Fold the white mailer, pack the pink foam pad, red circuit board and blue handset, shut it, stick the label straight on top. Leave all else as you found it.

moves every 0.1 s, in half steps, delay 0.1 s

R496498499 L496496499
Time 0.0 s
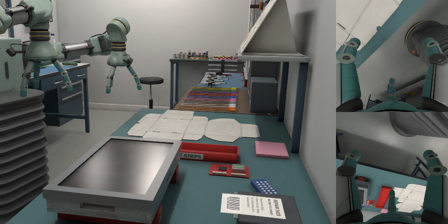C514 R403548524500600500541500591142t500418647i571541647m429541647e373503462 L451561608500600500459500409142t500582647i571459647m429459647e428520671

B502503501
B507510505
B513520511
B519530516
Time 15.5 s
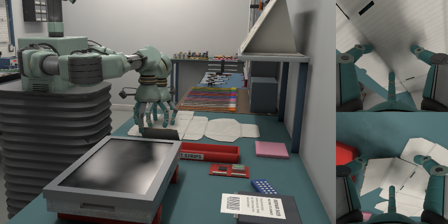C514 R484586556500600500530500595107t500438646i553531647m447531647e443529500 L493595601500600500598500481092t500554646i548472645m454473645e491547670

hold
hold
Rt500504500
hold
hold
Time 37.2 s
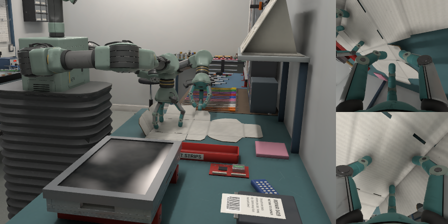C514 R500595595499600500402499518099t500442647i550529646m451529646e465524535 L537583629491585448516553583030t500527648i519489647m482490646e486554696

Rm494499501 L498474493504500501500t500491497
L512502560484500504500t500496499
L519544595471500507500t500503501
L514576577469500506500t500505502
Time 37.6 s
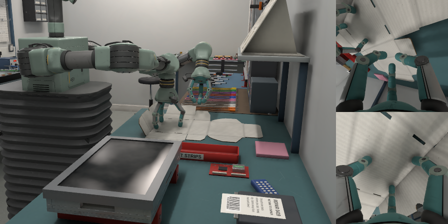C514 R500595595499600500402499518099t500442647i549529646m449529647e466524535 L537578628491587452516549586024t500516645i519489647m482490646e487549695

Rm495499502 L503576518478500504500e477566508
Ri511505501 L493546465
L489492441507500498500
Rm494499501 L490452447520500495500
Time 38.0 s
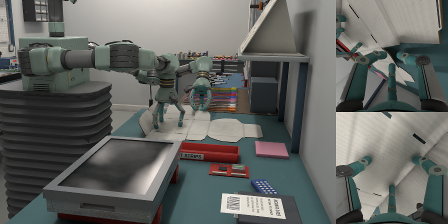C514 R500595595499600501402499518099t500442647i550529647m451529647e465524535 L538590634488578439514562577027t500521647i519489647m482490646e483560699

L491434452526500495500
L488444445528500495500
Ri512505500 L487462436528500495500
L485476427526500495500t500499499
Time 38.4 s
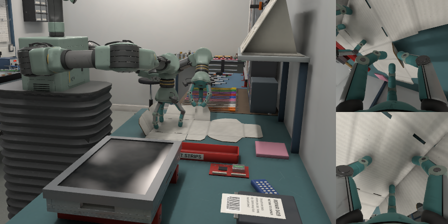C514 R500595595499600501402499518098t500442647i550529647m451529647e466523535 L536581625491587451516550585028t500522647i519489647m482490646e487552692

Rm494500500 L485494425526500495500
Rm493500500 L485508425526500495500
L486526432526500495500
L488538439524500494500t500498499
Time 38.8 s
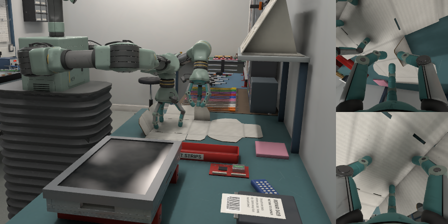C514 R500595595499600500402499518099t500442647i550529647m451529647e466523535 L534579612494594467517534593028t500522647i519489647m482490646e491545679

Ri512505499 L492546454522500496500
L494548469519500497500t500499500
L497534487513500497500
L499516496
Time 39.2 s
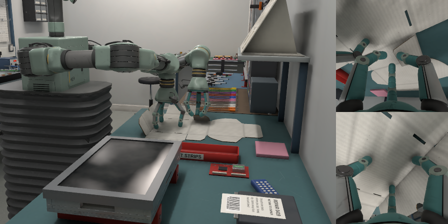C514 R500595595499600500402499518099t500443647i550529646m450529647e466523535 L532587603496598481518519597026t500520646i519489647m482490646e491544667

hold
Lt500501501
hold
Lt500502501
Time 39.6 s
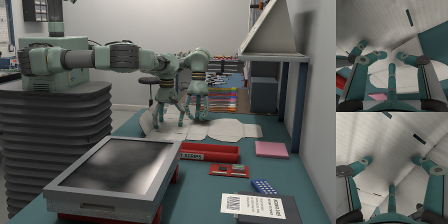C514 R500595595499600501402499518099t500443647i550529646m450529647e466524535 L532589602497599484518516597026t500520646i519489647m482490646e491545666

hold
Ri513505500 L500502500
Rm493500500
hold
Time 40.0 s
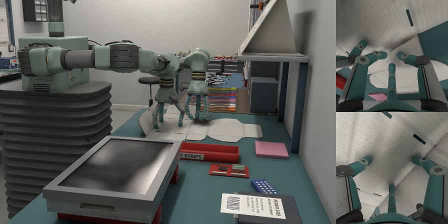C514 R500595595499600501402499518099t500443647i550529646m450529647e466524535 L532589602497599484518516597027t500521647i519489647m482490646e491545666

hold
L504476516500500508500
Ri513504501 L509456534500502515500t500501500
L515456556505500512500
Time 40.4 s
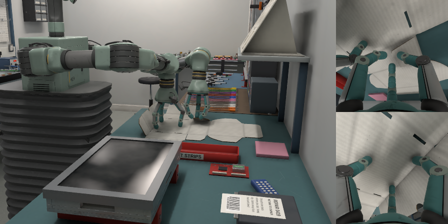C514 R500595595500600500402499518099t500443647i550529646m450529646e466523535 L532587604494599484518517597027t500522647i519489647m482490646e491544666

L515478566509500505500
L511504572510500509500
Rt500500501 L503524563507502521500t500499500
Rm492500501 L501522540503502519500
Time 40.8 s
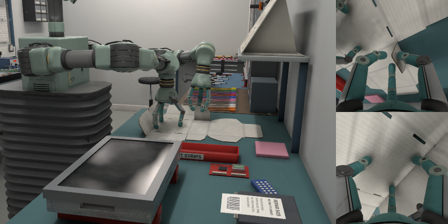C514 R500595595499600500402499518099t500443647i550529647m450529646e466523535 L534584615489599488517514598028t500522647i519489647m482490646e492538671

L500510515
hold
Rt500499500i514505500
hold
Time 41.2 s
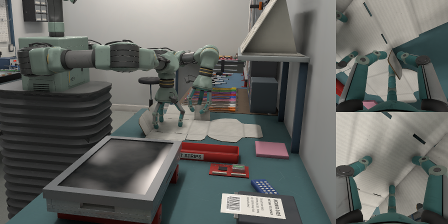C514 R500595595500600500402500518099t500443647i550529647m450529646e466523535 L534586621481598489517514598027t500521647i519489647m482490646e492537671

Rt500499499 Lt500495500i495502500m504502500
hold
Ri514505499m492500501 Lt500495500i495503500m504502500
Lt500495500i495503500m504502500
L498500499t500495500i495503500m504502500
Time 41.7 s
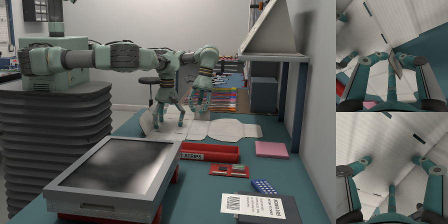C514 R500595595499600500402499518099t500442646i550529647m450529646e466523535 L534586621481598489517514598018t500517647i515491647m485491647e492537671

Lt500495500i495503500m504503500
Rm491500501 Lt500495500i495503500m504503500
Lt500495500i495503500m505503500
Lt500500499i499501499
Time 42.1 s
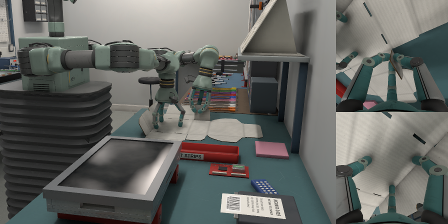C514 R500595595499600500402499518099t500442646i550529646m450529647e466524535 L534586621481598489517514598007t500511647i509494647m489494647e492537672

Rt500500501 Lm506503499
Lt500497499i497502499m503502499
Lt500491497i491506496m507505495
Lt500487494i486509492m511508492
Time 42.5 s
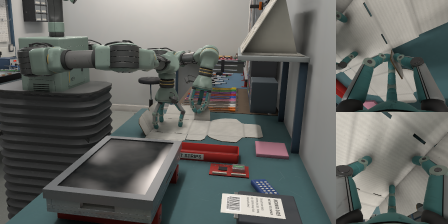C514 R500595595499600501402499518099t500442647i550529646m450529647e466524535 L534587621481598489517514598004t500512647i508495647m493495647e492537672

Lt500485492i484510489m515510489
hold
Rm491501500 Lm514509490
Ri515505500
hold
Rm490501500
hold
L492496498502500494500
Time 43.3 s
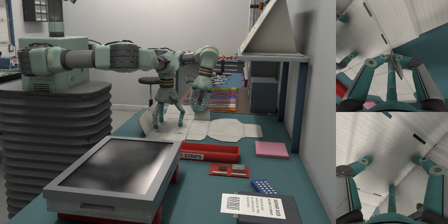C514 R500595595499600500402499518099t500442647i550529647m450529647e466523535 L534587621481598489517514598000t500509647i506496646m494495646e492538672

L478492498504500487500
L465492499505500481500
Rt500499499i515505499 L454496500504500478500
Rm494500500 L450504501504498478500
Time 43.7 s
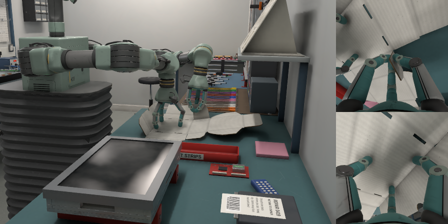C514 R500595595499600500402499518101t500444647i551529647m446530646e466523535 L531586621491599492518510598000t500509647i505496646m494495646e492539677

Rt500500499i504501501m500499501 L448510500502496478500e493522548
Rt500504501i493496501m509495501 L449520498499486481500e492524543
Rt500508501i486492501m516491501 L452528495496478486500e490532535
Rt500512500i481489499m521488500 L462536494495472496500t500487493e492532521
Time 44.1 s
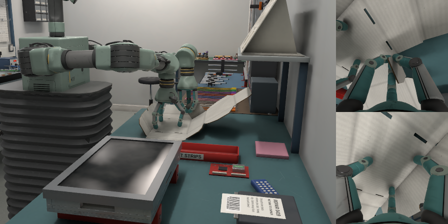C514 R500595595499600500402499518104t500445646i552530646m444532646e466523535 L523587621507599492514507599000t500509647i504495646m493495646e490543687

Ri481489500 L474538491495470505500e494528507
Rt500510500i483490500m518491501 L484540489497476510500e497522497
Rt500504500i489493501m514493501 L491542493499486510500
Rt500500501i494496502m509496501 L497544497
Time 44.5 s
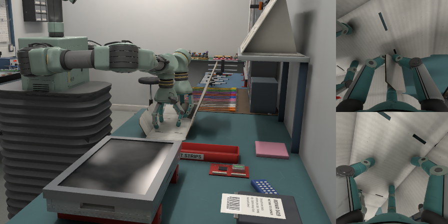C514 R500595595500600501402500518090t500450646i546527645m451527646e465524535 L519593619508599490497510599000t500508646i504494646m494495646e489547689

Rt500498501i498498502m505498501 L498546499
Rt500497501i499500502m503499501 L498542499
Rt500496500i501501502m501500501
Ri501502502m501501501
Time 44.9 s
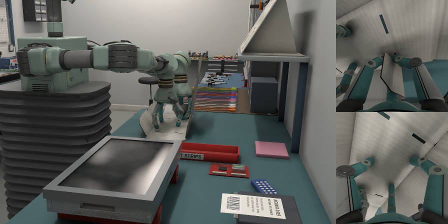C514 R500595595501600500402500518089t500449647i546525645m452526645e465524535 L518595620507599490496511599000t500507645i504493646m494494646e489549689

Rt500496500m500502501
Ri502502502
Rt500495501i503503502m499502502
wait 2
Rm499502501
hold
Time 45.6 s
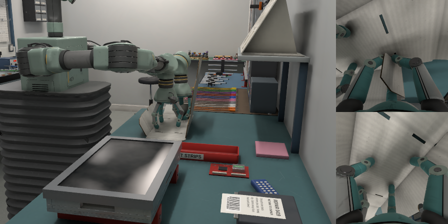C514 R500595595500600500402500518089t500449647i546526645m452526646e466524535 L518595620507599490496511599000t500507645i504493646m494494646e489549689

Rt500494500
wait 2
R494508490500498500500i504503501m498502501
R490468485500496500500t500494500i506504501m496503501
R486448453500508500500t500494500i508505501m496505501
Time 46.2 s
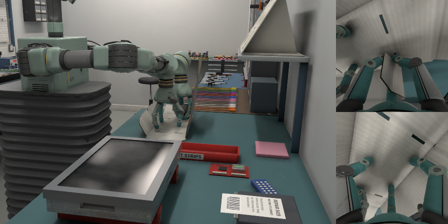C514 R499595594500600500402500518094t500444647i546527646m450526646e465524534 L518595620507599490496511599000t500507645i504493646m494494646e489549689

R492442410501528498500
R494466374500544500500
R497482360500552500500t500499500
R498490358500552500500
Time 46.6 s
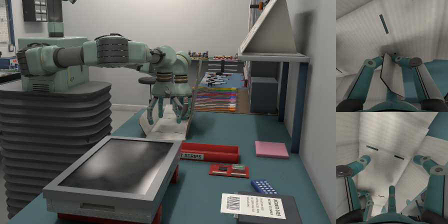C514 R498587580500600500405500532105t500439646i552530646m448530647e459518522 L518595619507599490496511599000t500507645i504493646m494494646e489549689

R497486360498550499500
R500488365500554500500
R505492371504562501500
R522502384510568501500
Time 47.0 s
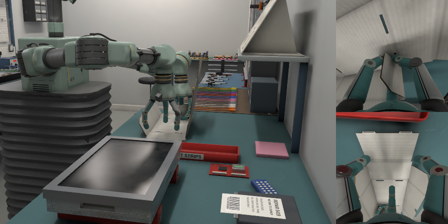C514 R498584550501600500425500566105t500439647i552530646m447530647e447518505 L518595619507599490496510599000t500507645i504493646m494494646e489549689

R541510399514570502500
R567512440510550501500
R589510487504520501500
R569504536498498499500
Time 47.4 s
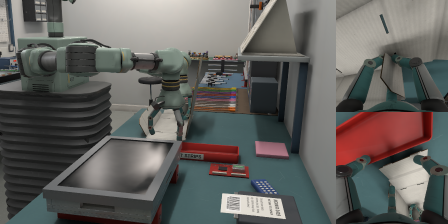C514 R506586534501600508456493590105t500439647i552530646m447530647e441522499 L518595619507599490496510599000t500507645i504493646m494494646e489549689

R522504564
R469502560494496498500
R440500537494498500500
R434496529491500502500m500501500
